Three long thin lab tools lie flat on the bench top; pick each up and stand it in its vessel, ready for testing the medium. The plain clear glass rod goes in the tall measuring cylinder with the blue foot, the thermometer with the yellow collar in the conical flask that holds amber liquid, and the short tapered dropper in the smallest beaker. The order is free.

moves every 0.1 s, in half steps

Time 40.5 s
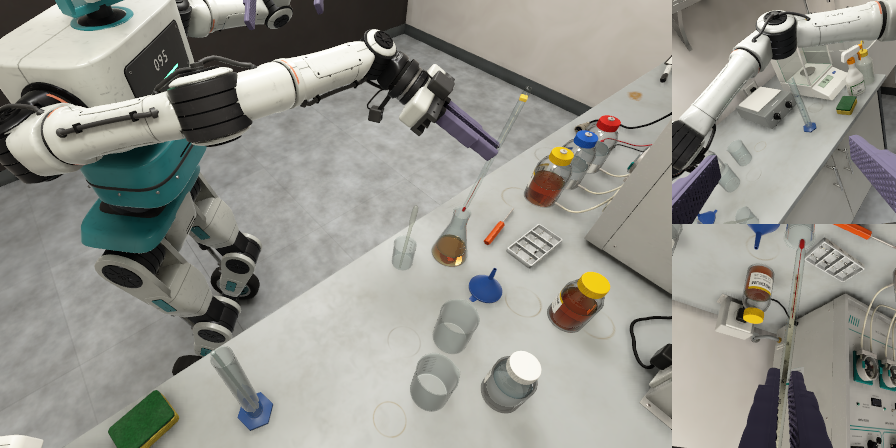C549 R567608384579551466541497591010e459565356 L474570439498543410404523513128e455601540

R498536500
R496542501
R495550503
R495556503
R495564503
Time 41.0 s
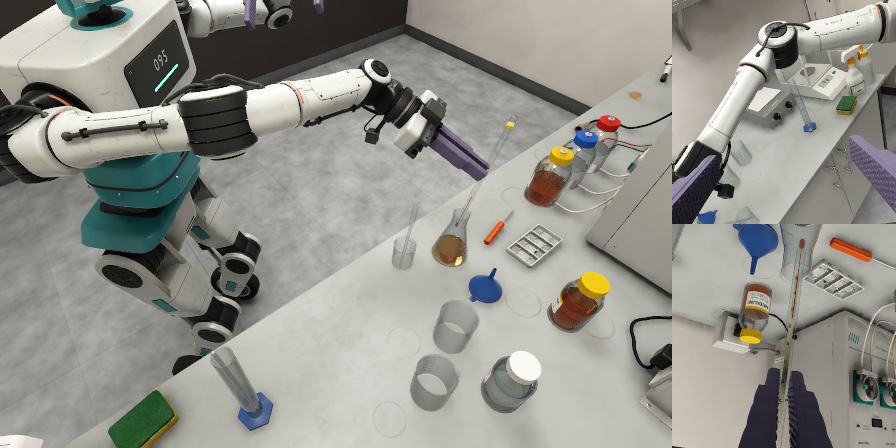C549 R566622385579551466541497591010e460570356 L474570439498543410404523513128e455601540

R495566503
R493560504
R493552504
R495544503
R496538501
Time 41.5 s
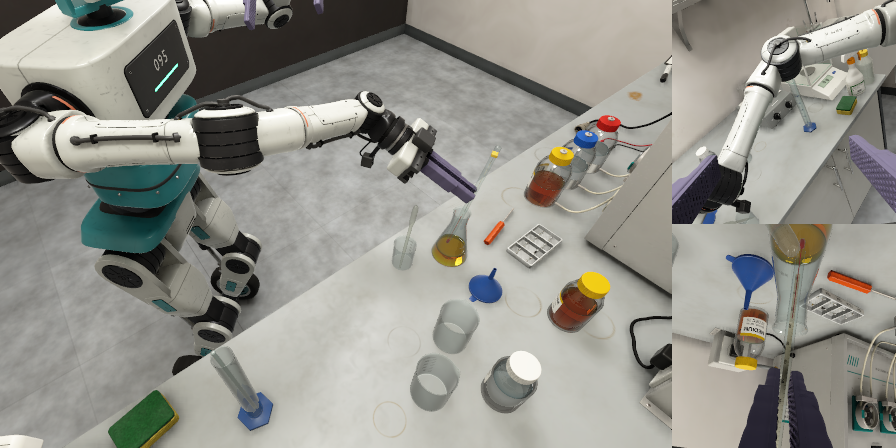C549 R565636385579551466541497591010e462578357 L474570439498543410404523513128e455601540

R498530500
R498524500
R498516500
R498508500
hold
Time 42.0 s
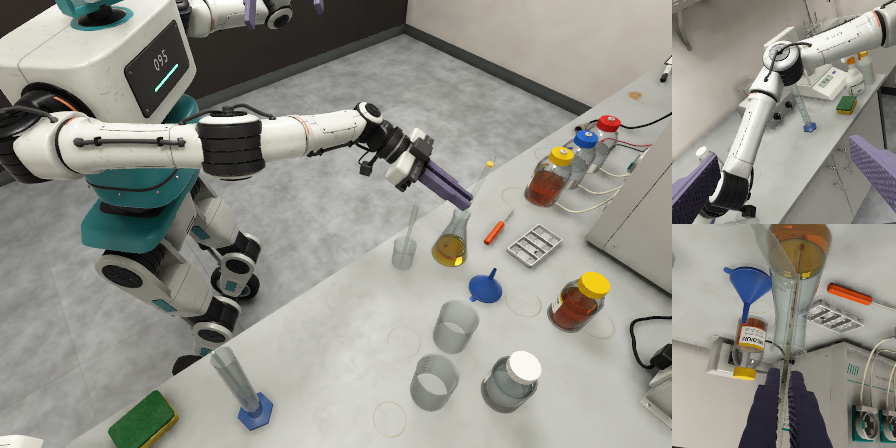C549 R564642386579551466541497591010e462581358 L474570439498543410404523513128e455601540

hold
hold
R500500500500500500535
hold
hold
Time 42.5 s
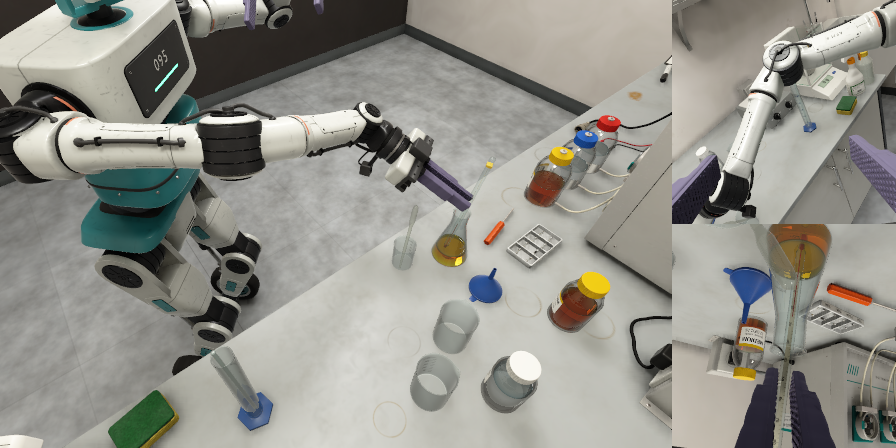C549 R564642386579551466541497591013e462581358 L474570439498543410404523513128e455601540

hold
hold
hold
R496500501
R491498504
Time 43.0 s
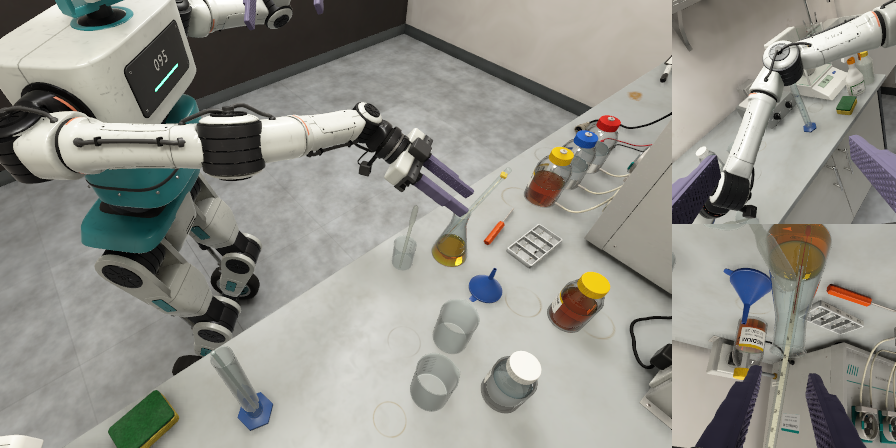C549 R563642386579551466541497591045e462581358 L474570439498543410404523513128e455601540

R479492508500500502500
R468486513504500507500
R455478518507500513521
R446470524508500521500
R444464524509502523540
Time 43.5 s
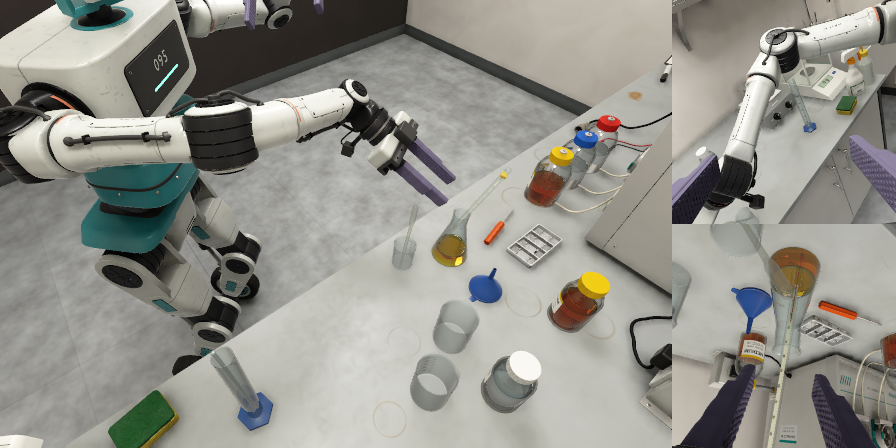C549 R552636391573561469541497591068e461574354 L474570439498543410404523513128e455601540

R448460523509500523530
R457462519508500519529
R466466513505500513500
R478474511502500508521
R487482507
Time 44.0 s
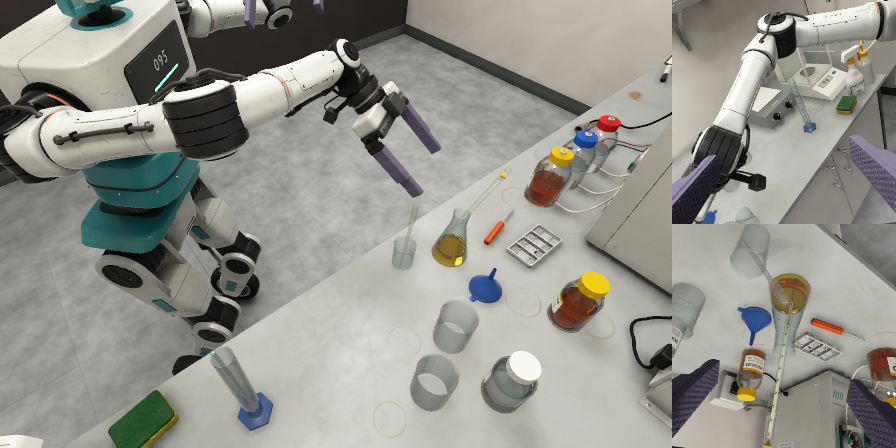C549 R543627395565571473541498591128e459566351 L474570439498543410404523513128e455601540

R494490501
R498496500
hold
hold
hold
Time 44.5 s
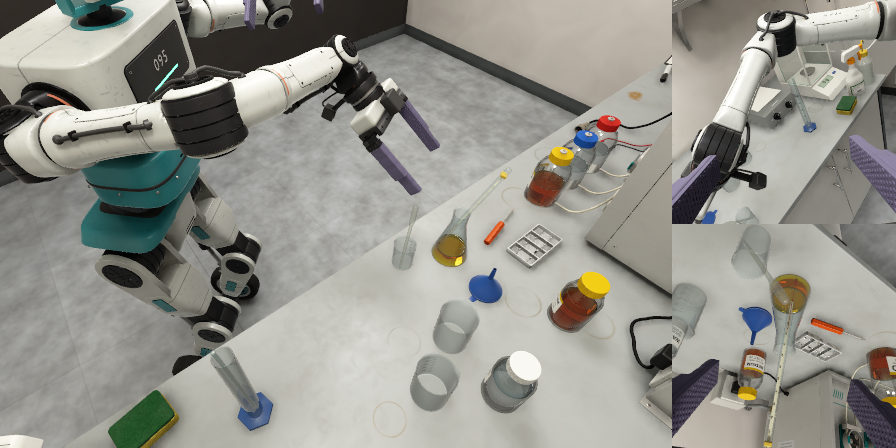C549 R542626395564571472541498591128e459565351 L474570439498543410404523513128e455601540

hold
hold
hold
hold
hold
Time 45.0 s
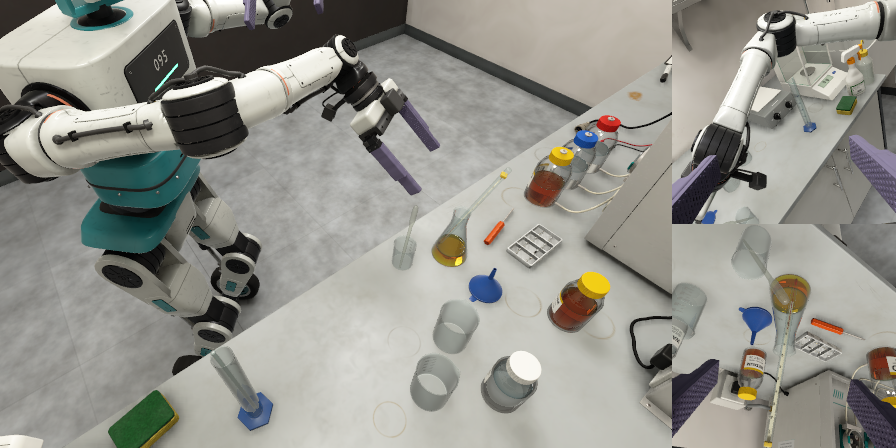C549 R542626395564571472541498591128e459565351 L474570439498543410404523513128e455601540

hold
hold
hold
hold
hold
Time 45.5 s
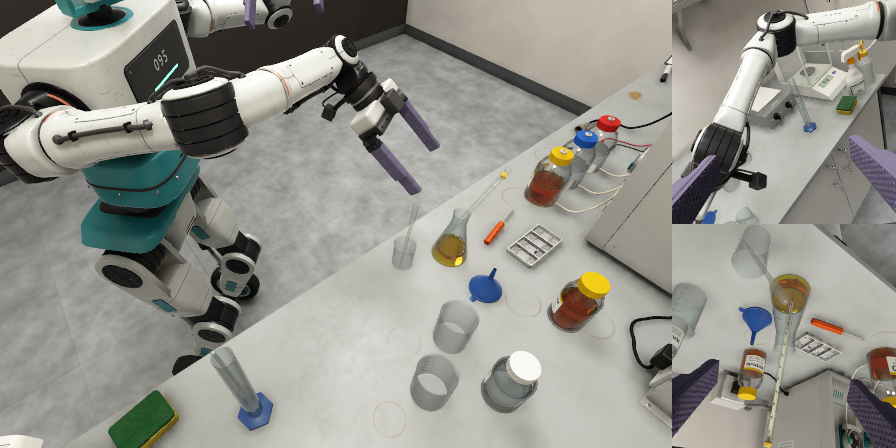C549 R542626395564571472541498591128e459565351 L474570439498543410404523513128e455601540

hold
hold
hold
hold
hold
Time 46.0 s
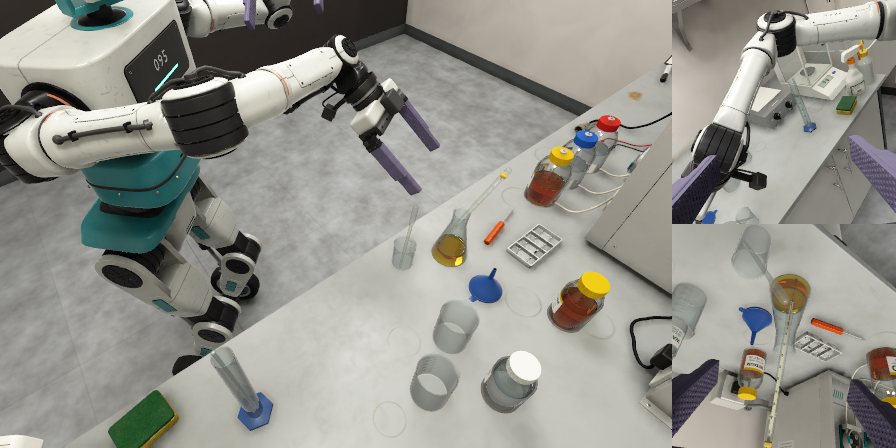C549 R542626395564571472541498591128e459565351 L474570439498543410404523513128e455601540

done
